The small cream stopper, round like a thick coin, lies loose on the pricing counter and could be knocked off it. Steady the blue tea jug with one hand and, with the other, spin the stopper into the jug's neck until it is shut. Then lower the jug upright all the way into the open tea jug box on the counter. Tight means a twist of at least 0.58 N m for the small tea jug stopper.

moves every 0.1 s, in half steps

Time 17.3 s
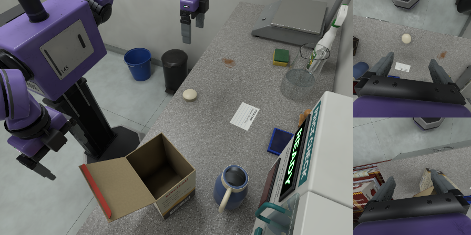C553 R429610307500600500546500589094e352588305 L509605421500600500545500589094e447547477

hold
R504500515495492497500
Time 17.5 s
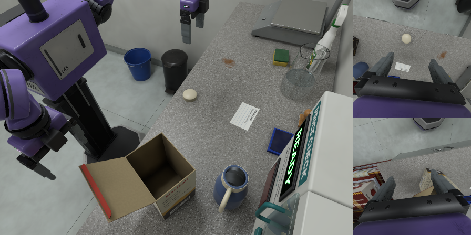C553 R429610307500600500546500589094e352588305 L509605421500600500545500589094e447547477

R512500538490476493500
R530500569477454488500
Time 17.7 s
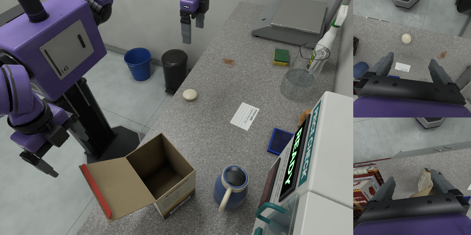C553 R430610309502600497540502592094e352588305 L509605420500600500545500589094e447547477

R552500598463430484500
R579500609447410485500
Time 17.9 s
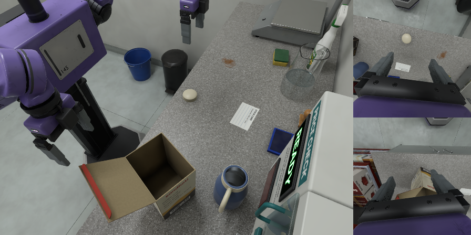C553 R434610317508599487522511597094e354588305 L509605420500600500545500589094e447547477

R607498608437396488500 L501500503
R635496588428390495500
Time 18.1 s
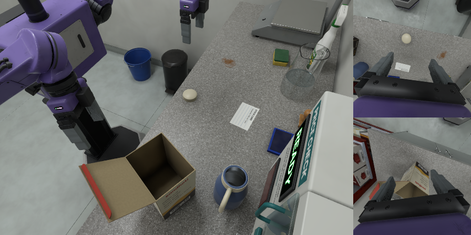C553 R443610326517595473494528596094e360585306 L509605421500600500545500589094e447547477

R657492561423392502500
R670490532420402507500 L499510497500486500500
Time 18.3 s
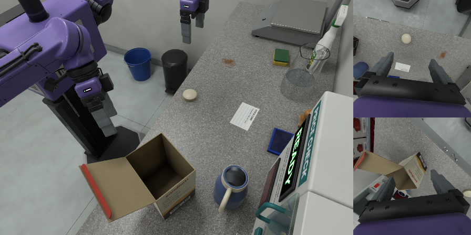C553 R456610331526588460467547582094e369581310 L509605421500600500545500589094e447547477

R677488504420412511500 L496526491500466500497
R678488484420422516500 L492550485500434500500
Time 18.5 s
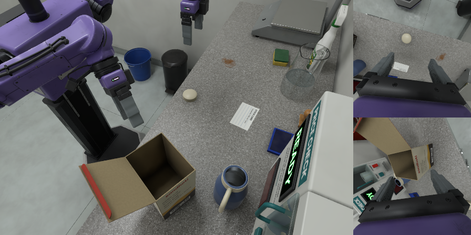C553 R470609331534579449448561560094e378578314 L508607420500600500537500593091e446547476

R678490471420428520500 L489572477500406500497
R676496461415432527500 L487590473500382500500
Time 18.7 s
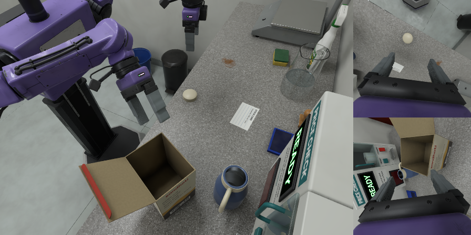C553 R484608329540570440435567534094e386576320 L508613418500600500511500599088e445547473

R675504456407434534500 L486604470500370500500
R666518456397438540500 L486614470500368500500
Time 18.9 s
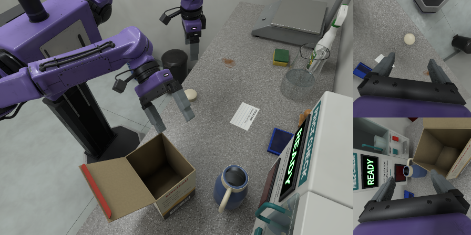C553 R498609325545558432424565505094e394576326 L506622416500600500474500597088e443547468

R651534457388442545500 L486622470500372500500
R627548461386450548500 L489616477500398500500
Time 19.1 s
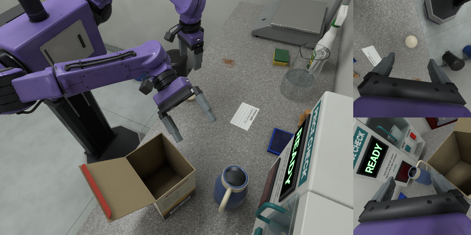C553 R510612322550542424418552474094e402579333 L505632414500600500442499582088e441548461

R600562465385460550500 L492602485500432500500
R570562472399472545500 L496570494498464499500
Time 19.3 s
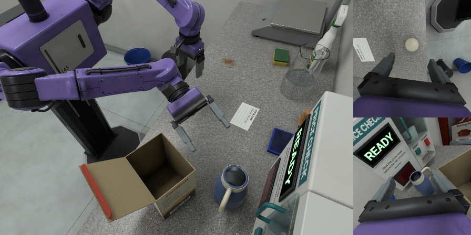C553 R518617319554525420417529453094e408583338 L505640412499600500428499569088e441550456

R546558480417482537500 L496538498
R526538488444490523500
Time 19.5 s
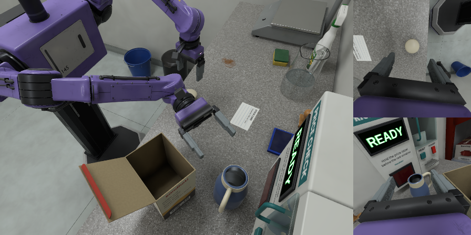C553 R522622318556513418417508444094e412587343 L505643412500600500425500566088e442551454

R511520492469496513500 L497502501
hold
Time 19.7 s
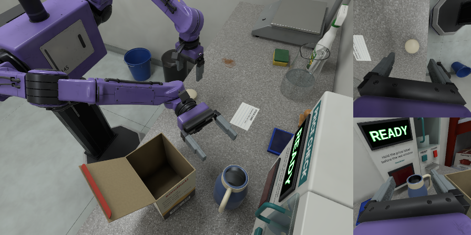C553 R523623318557508418418501443094e414590345 L505643412500600500425500566088e442551454

hold
hold
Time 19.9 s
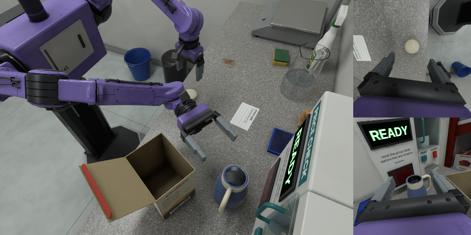C553 R522623317557507418418500443094e414590345 L505643412500600500425500566088e442551454

R500500500
R500502500
R500510500e500512500 L500510500e504510504
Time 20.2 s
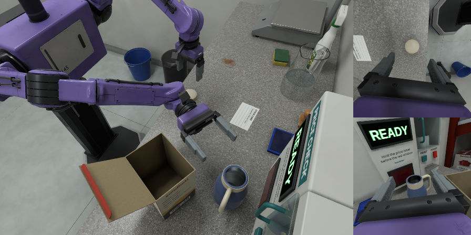C553 R523624317557507418418500443094e414590345 L505643412500600499425500566088e442551454

R500526500e500528500 L500526500e504526504
R500546500e500544500 L500546500e504544502
